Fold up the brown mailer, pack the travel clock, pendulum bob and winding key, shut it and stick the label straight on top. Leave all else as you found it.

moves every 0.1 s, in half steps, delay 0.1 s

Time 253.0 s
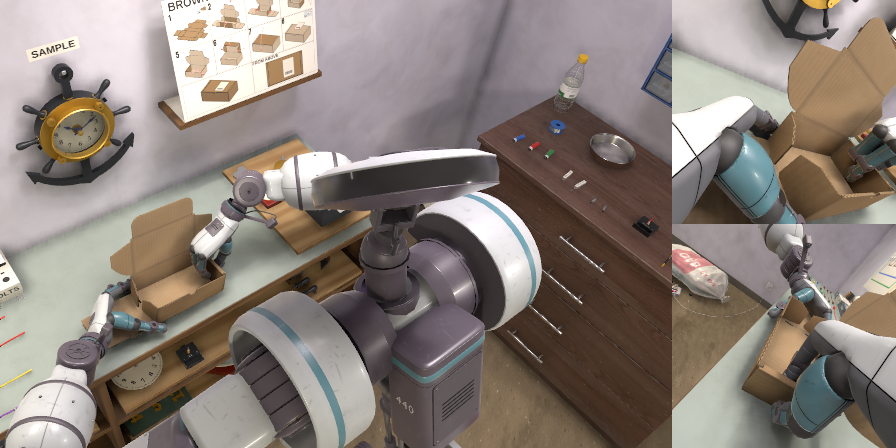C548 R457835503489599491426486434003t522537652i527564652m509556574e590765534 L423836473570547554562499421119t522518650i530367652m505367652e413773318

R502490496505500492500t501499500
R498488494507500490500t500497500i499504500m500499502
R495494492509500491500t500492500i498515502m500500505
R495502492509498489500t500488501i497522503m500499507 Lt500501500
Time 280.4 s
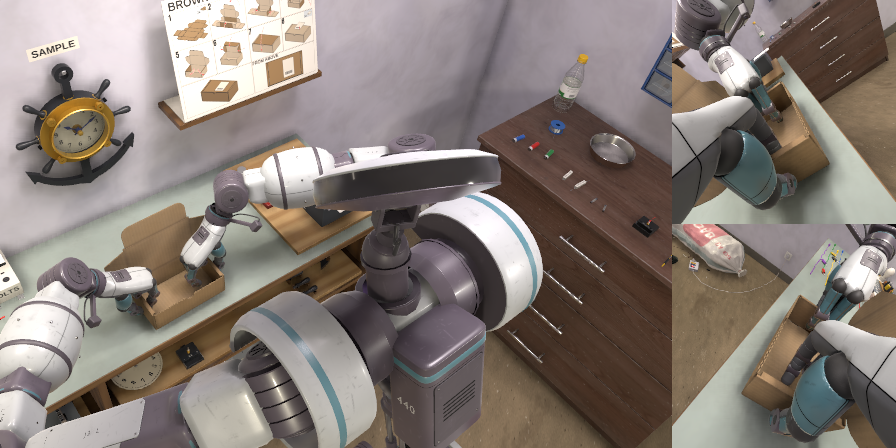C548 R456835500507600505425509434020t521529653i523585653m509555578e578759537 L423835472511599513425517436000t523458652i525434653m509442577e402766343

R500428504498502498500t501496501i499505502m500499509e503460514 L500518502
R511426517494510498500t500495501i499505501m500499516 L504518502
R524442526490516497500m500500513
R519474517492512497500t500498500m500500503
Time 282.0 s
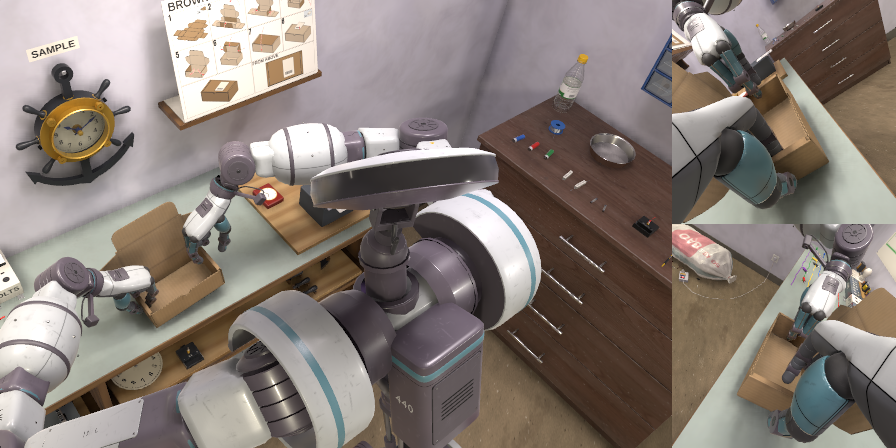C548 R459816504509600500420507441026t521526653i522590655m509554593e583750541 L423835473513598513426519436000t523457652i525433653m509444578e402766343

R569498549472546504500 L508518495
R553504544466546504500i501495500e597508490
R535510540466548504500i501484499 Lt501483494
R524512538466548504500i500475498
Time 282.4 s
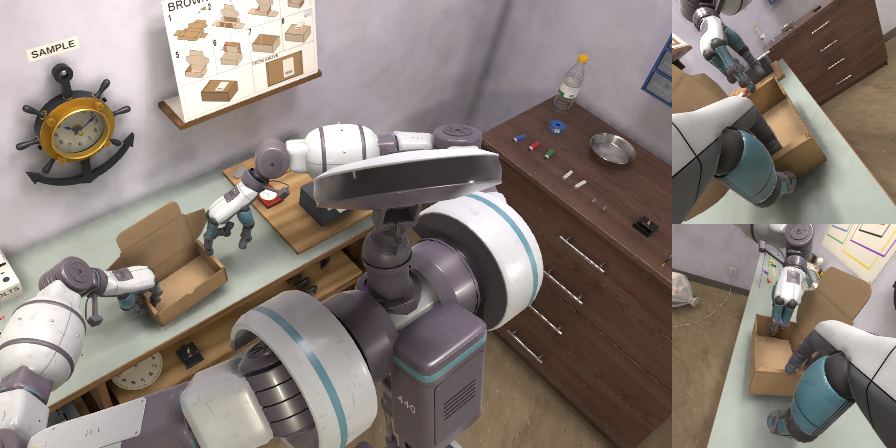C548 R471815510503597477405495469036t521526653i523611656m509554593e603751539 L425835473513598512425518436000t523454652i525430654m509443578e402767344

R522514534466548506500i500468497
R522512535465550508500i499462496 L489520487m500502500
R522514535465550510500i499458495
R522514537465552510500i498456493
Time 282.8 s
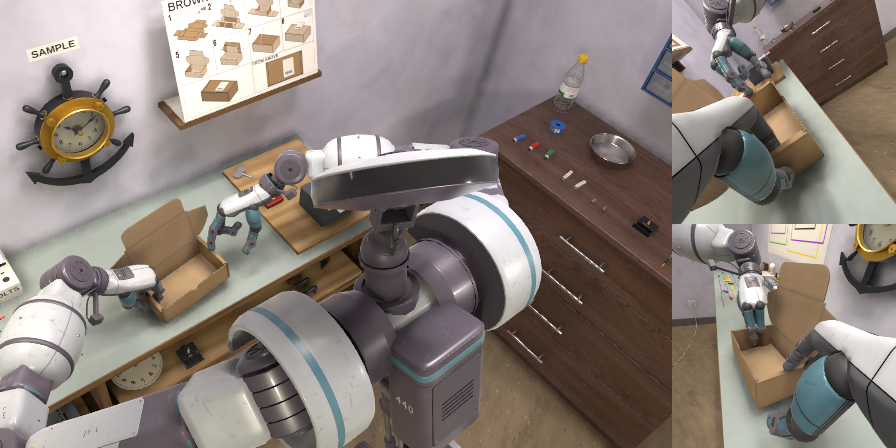C548 R473818513489588454401488502027t522526653i524592655m509554593e615756535 L425835473513598513425518436000t523449650i524425655m509443577e402767344

R515520517463550510500i499502501e560514476
R509520513463548510500i498515504e552512477 Li504522492
R509520511463546510500i497517504e545512479
R509522509463544510500
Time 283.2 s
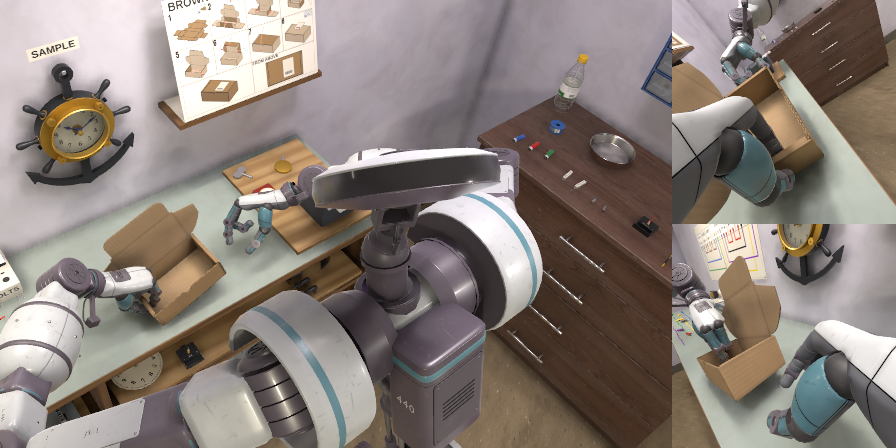C548 R475820517464572441409487539023t521526653i523584654m509554593e628759530 L424835473514598513426519436000t523451650i524427654m509444578e402767343

R511522511465544508500
R509520509465542508500
R506516504472536506500i500501500
R504514502480526505500
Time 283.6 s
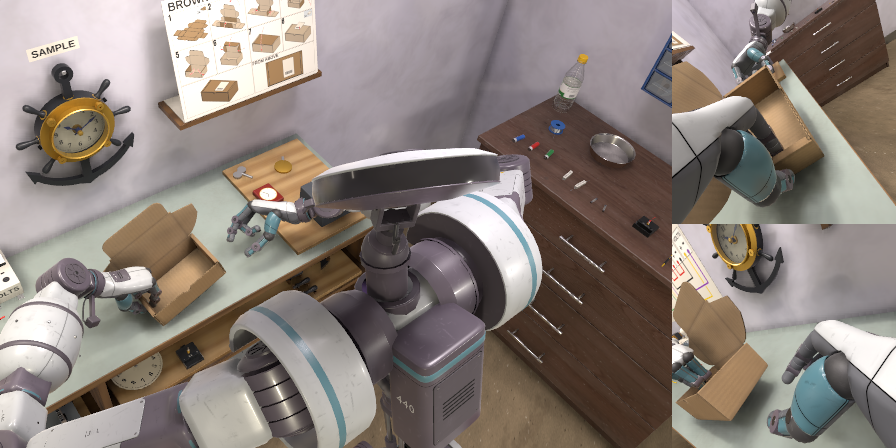C548 R477823519442554439426495567025t521526653i522589655m509554593e635760527 L424835473514598513426519436000t523451650i524427654m509444578e402767343

R502506506486520505500
R502510502
R500504502498504500500
hold
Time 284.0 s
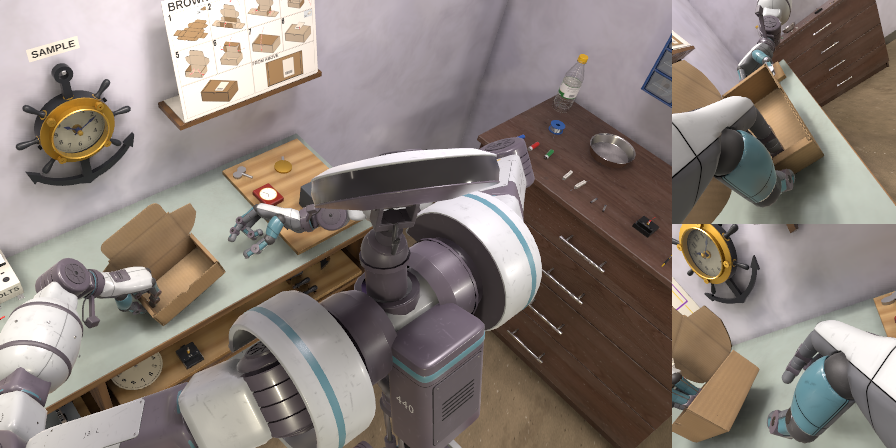C548 R477824519433547442434500575026t521526653i522590655m509554593e633752531 L424835473514598513426519436000t523451650i524427654m509444578e402767343

hold
Ri500501500
Rt500489502i500516499m499503508
Rt497466499i500541492m497523533
Rt497445488i503554484m496567546
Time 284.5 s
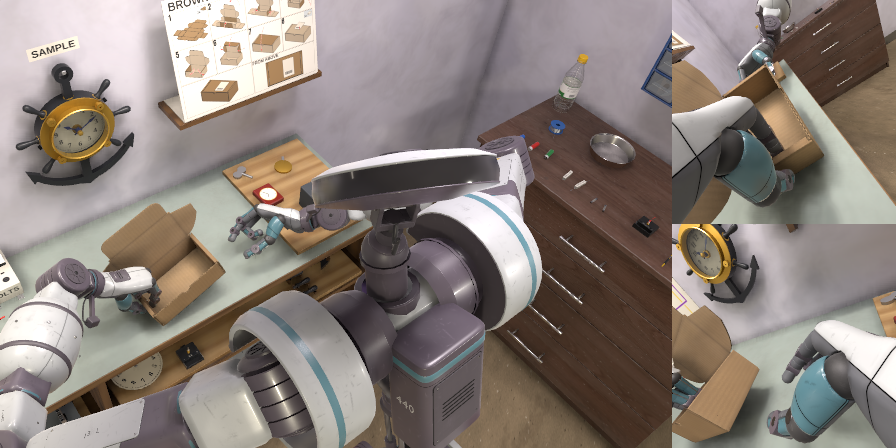C548 R477824519433547442435500576030t521523654i522594655m509554595e632751532 L424835473514598513426519436000t523451650i524427654m509444578e402767343

Rt500447481i508550479m498589530
Rt500465481m500576507
Rt501482485i505515490
Rt501492492m500520493
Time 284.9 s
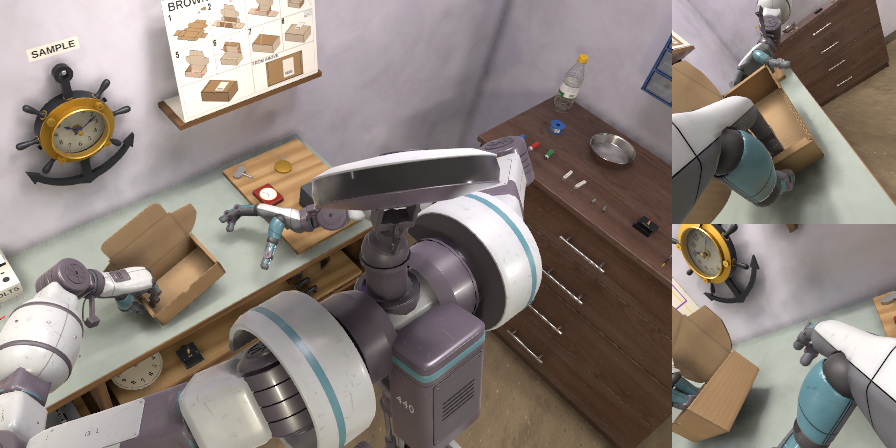C548 R477824519433547442434500576119t520463639i528654635m505640639e632751532 L424835473514598513426519436000t523451650i524427654m509444578e402767343

Rt502496496i500503498
Rt501499498i500501499
Rm500502499
Rt500500499 L502516498494500506500
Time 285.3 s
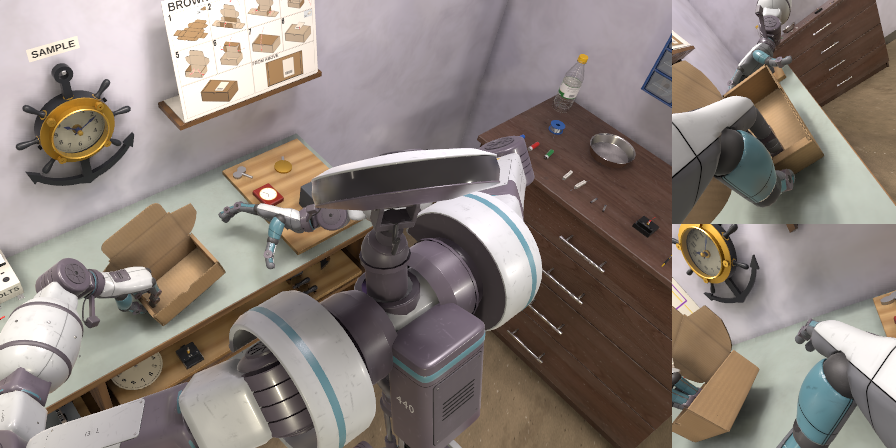C548 R477824519433547442434500576119t521456631i530660631m505659632e632751532 L424835473514598513426519436000t523451650i524427654m509444578e402767343

L504516500489500511500
L508514503485502513500
L508514503485502515500
L506512502485500515500
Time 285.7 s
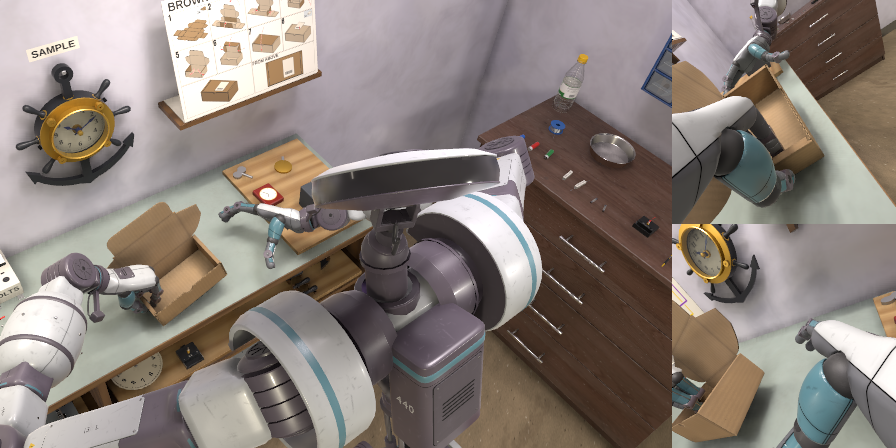C548 R477824519433547442434500576119t521456630i530660630m505660632e632751532 L424835473509599508425512435000t523452650i524427654m509444578e401766346

L506512500485500517500
L506510502485500517500
L506510502485500515500
L506508502485500515500
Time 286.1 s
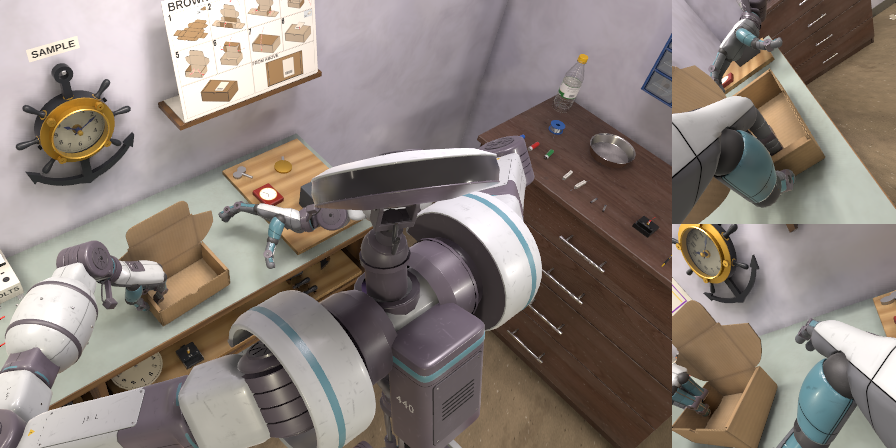C548 R477824519433547442434500576119t521456630i530660630m505660632e632751532 L426835474498600498424497434000t523452650i525428654m509444578e400764351

L506508502485502515500
L506508502487502513500e494490530
L504506500489500511500
L502506500t501484494i503519493
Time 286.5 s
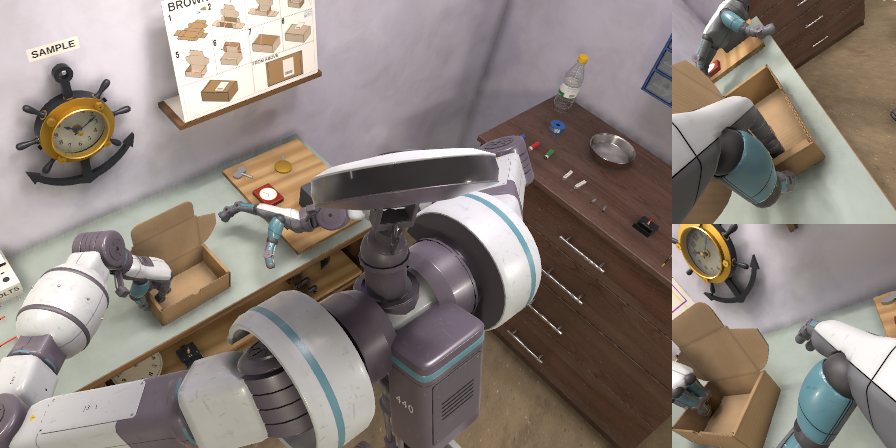C548 R477824519433547442434500576119t521456630i530660630m505660632e632751532 L426835475488599489425484436000t523454651i525429654m509444578e399762357

hold
hold
hold
Rt500502503i498497505m500492504
Rt504510510i496488513m500455509
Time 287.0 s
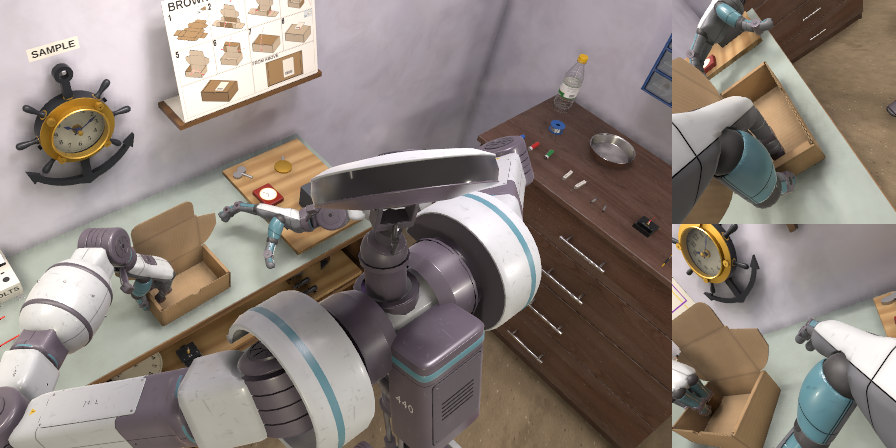C548 R477824519433547442434500576119t521456630i530660631m505660632e632751532 L427835475485598487426480436000t523455651i525430654m509444578e398762359

Rt500521517i493477519m501413490
Rt499525517i494475516m502412465
Rt501519512i496480510m503443454
Rt503511506m502478469
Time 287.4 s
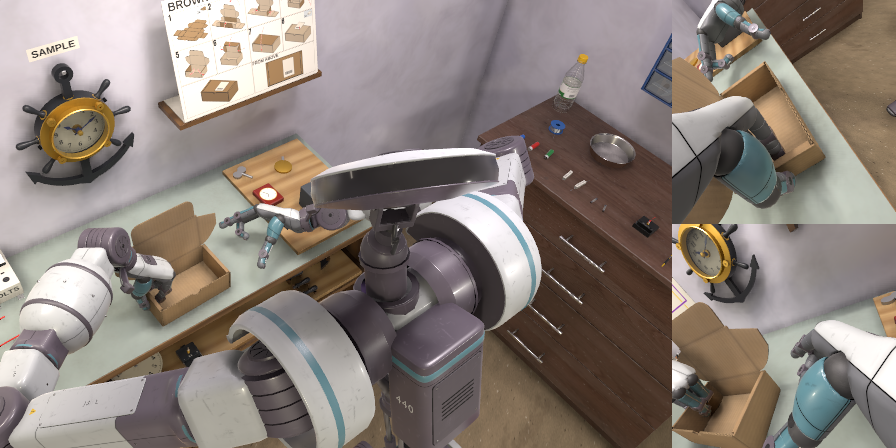C548 R477824519433547442434500576103t521478648i523636650m507566615e632751532 L427835475485598487426480436000t523455651i525430654m509444578e398761359

Rt500505502
Rm500498496
Rt498503501i500492502
R498496500506492498500t499506501i500488502m500500499
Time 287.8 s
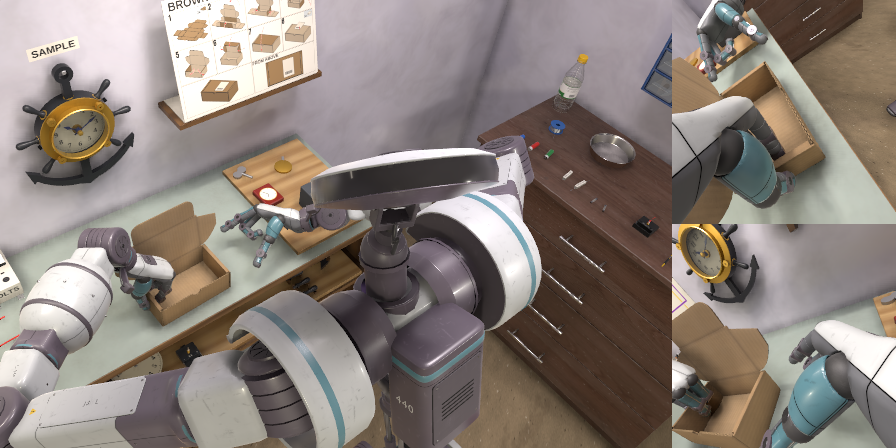C548 R477824519433547442434500576086t522486652i522629653m508554593e632751532 L427835475485598487426480436000t523455651i525430654m509444578e398761359

R496490500514480495500t499508501i499487501 Lt502482493i503517493
R496486502520472493500t500510501i500489501
R498482500524468494500t500510500i500490500
R498478500528464494500t500511500i500489500
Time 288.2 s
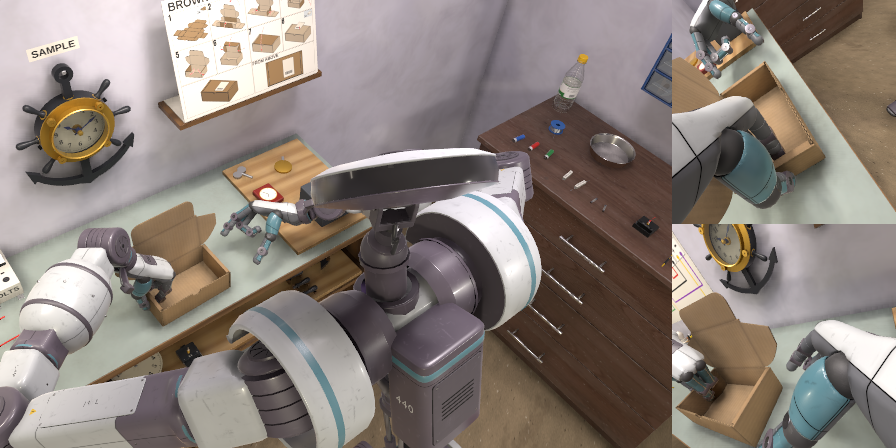C548 R477823519444556439424495564067t522496653i521613655m508554593e635758528 L427835475485598487426480436000t523455651i525430654m509444578e398762359

R496480498529462492500t500511500i500489500
R496482496529462492500t500511500i500489500
R498482494529462492500t500511500i500489500
R500482494529464492500t500511500i500495500
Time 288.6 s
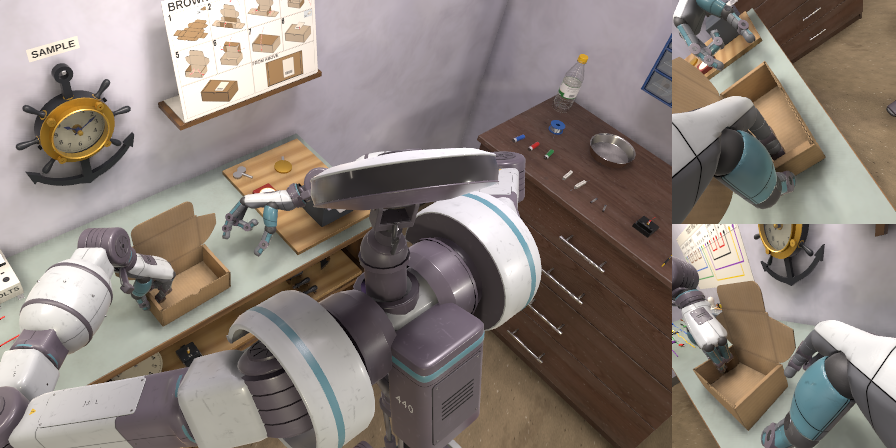C548 R477819518465572440409488539047t522510653i521599655m508554593e632760529 L427835475485598487426480436000t523455651i525430654m509444578e398762359

R501484492527464492500t500510500i500496500
R501486492527462492500t500503500i501494500
R499486492529462492500t500498500i500499500
R497486490529462492500t499500500i500499500
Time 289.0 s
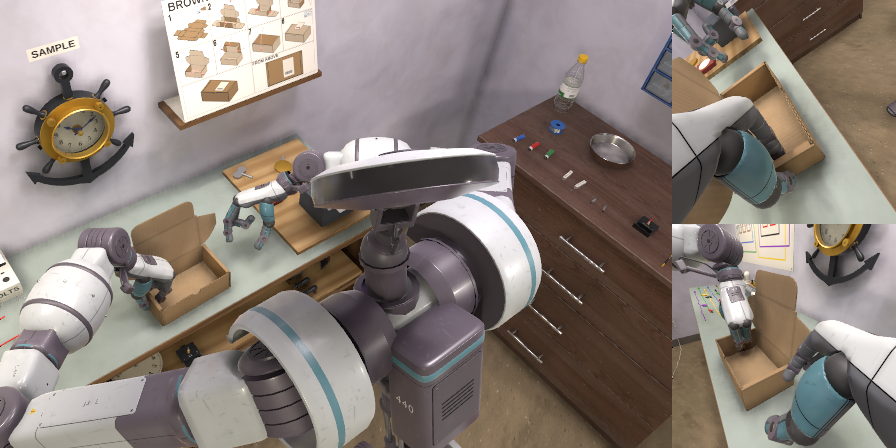C548 R479816517485585449401488511034t522519653i522592655m508554593e625757532 L427835475485598487426480436000t523455651i525430654m509444578e398762359

R497490488529462492500t500504500e457478521
R495492486529462492500t500513499i501488498m500500498
R489492483528464494500t500501500i499500500m500500499
R481496481528462494500t500501500i499503500m500500501
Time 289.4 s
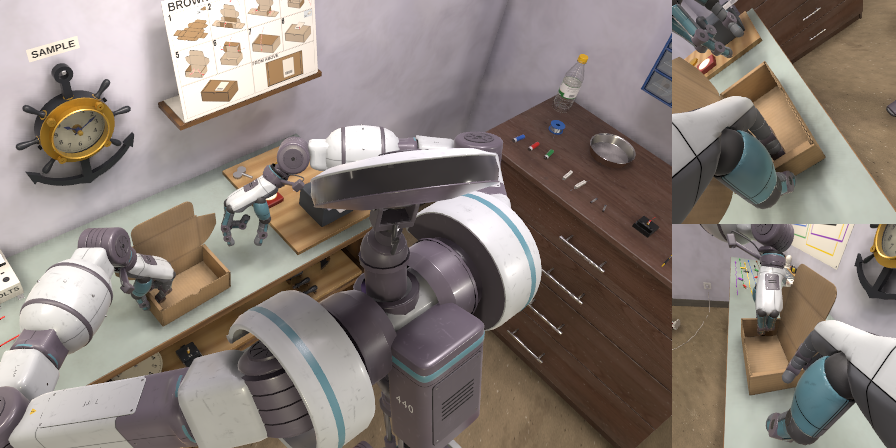C548 R479815515501594467402495482025t521525653i522587654m508554592e616753536 L427835475485598487426480436000t523455651i525430654m509444578e398762359

R472500476526462496500
R454506471526460500500
R436512466526460504500e405502508
R426516463524460504500e398502503
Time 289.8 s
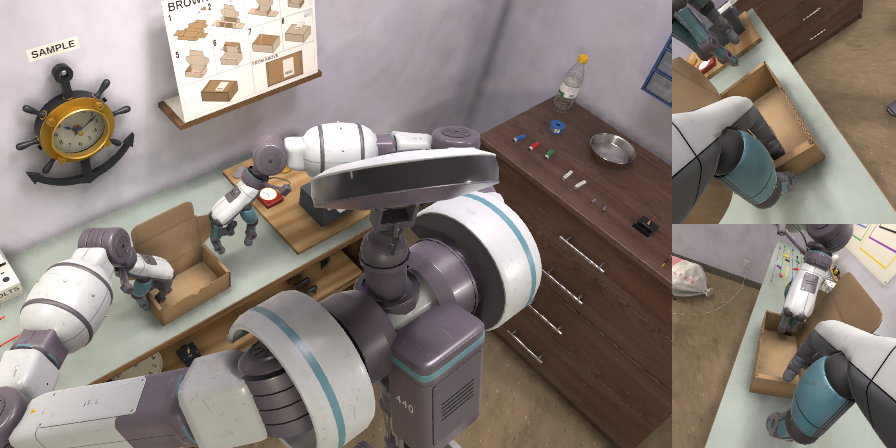C548 R471815510509599488411502454030t521523653i521593655m508554593e602752539 L427835475485598487426480436000t523455651i525430654m509444578e398762359

R426522461524462504500e400506497
R446538470518470503500e424516491
R469556484510484503500e457524489
R488564497504494502500
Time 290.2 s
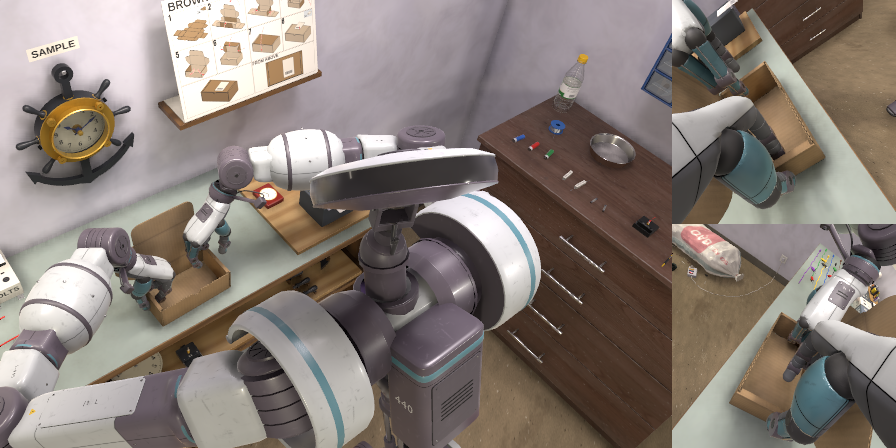C548 R458822504508600505425509435030t521523653i521594655m508554593e582754539 L427835475485598487426480436000t523454651i525430654m509444578e398761359

R496562502
R498550500
R498538498t500499500
R500530498 Lt501481493i502516494
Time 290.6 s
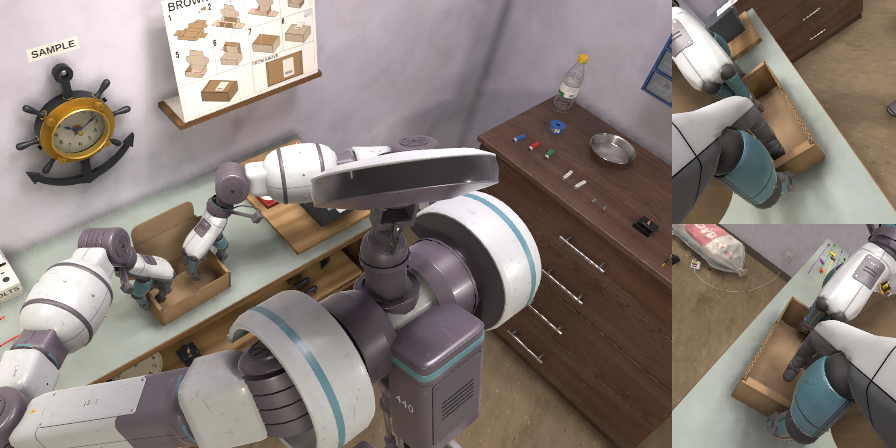C548 R457834504507600506425509434031t521523653i521594655m508554593e580760536 L427835475485598487426480436000t523455651i525430654m509444578e398762359

R500528500
R500522502t500501500
Rt500502500
Rt500503500i500501501
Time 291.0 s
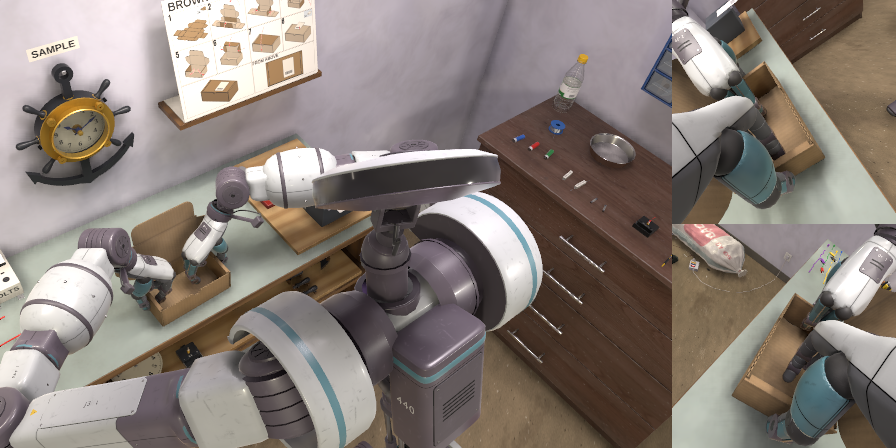C548 R456836504506600505425507434032t521520653i522592654m508554593e580762535 L427835475485598487426480436000t522454651i524430654m509444578e398762359

Rt500507499i500497500m500500498
Rt501511499i501493500m500499496
R504522502
R504526502t501510499i501494500m500500496
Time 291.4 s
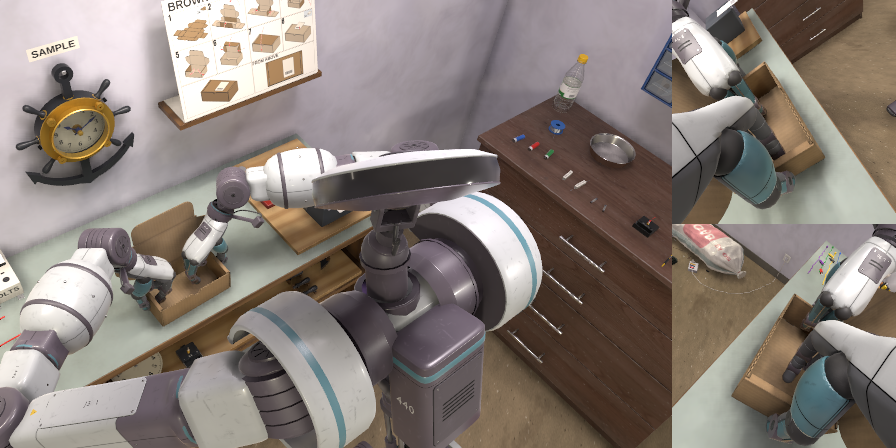C548 R456836504505600504425507434031t521521653i522591654m508554590e580762535 L427835475485598487426480436000t522455651i524430654m509444578e398762359

R504530502t500508499i500496500m500500496
Rt500506499i500498500m500500496
Rt500505499i500499500m500500496
R504530504
